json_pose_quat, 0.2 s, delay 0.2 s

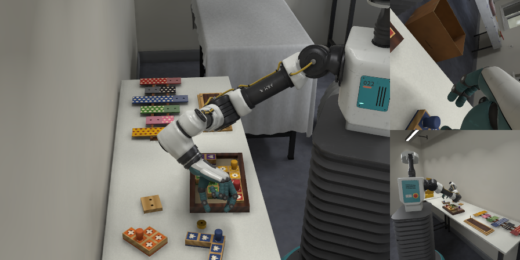R 477 -343 105, 40 21 -89, -33 94 8, 36, tips 15 21 124, 24 72 125, 7 72 125, -10 40 66, -21 39 60. Base. Camera 1549 23 1034, -79 -32 -52, -37 93 -1
{"arm": {"position": [0.477, -0.343, 0.105], "rotation": [0.220, -0.152, 0.961, 0.076], "gripper": 0.036, "thumb": [0.015, 0.021, 0.124], "index": [0.024, 0.072, 0.125], "middle": [0.007, 0.072, 0.125], "ring": [-0.010, 0.040, 0.066], "little": [-0.021, 0.039, 0.060]}, "base": [0.000, 0.000, 0.000]}

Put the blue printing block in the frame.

{"arm": {"position": [0.475, -0.343, 0.106], "rotation": [0.221, -0.152, 0.961, 0.075], "thumb": [0.014, 0.021, 0.124], "index": [0.024, 0.073, 0.125], "ring": [-0.010, 0.041, 0.065]}, "base": [0.015, -0.003, 0.017]}
